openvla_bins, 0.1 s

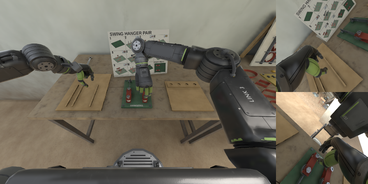R 42 2 495, -1 67 74, 18 73 -66, 23, tips 14 28 124, 23 65 125, 6 65 125, -10 41 65, -21 39 59. L -266 -56 503, 0 64 77, -26 74 -62, 22, tips 15 -21 124, 15 -72 125, 7 -44 74, -10 -40 66, -21 -39 59. Base. Head 0 50. Camera 464, 0 -64 -77

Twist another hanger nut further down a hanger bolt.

128 131 131 128 126 126 60 128 128 128 128 128 128 128 128 128 128 128 128 128 128 128 128 128 128 128 128 128 56 128 128 128 128 128 128 128 128 128 128 128 128 128 128 128 128 128 128 128 128
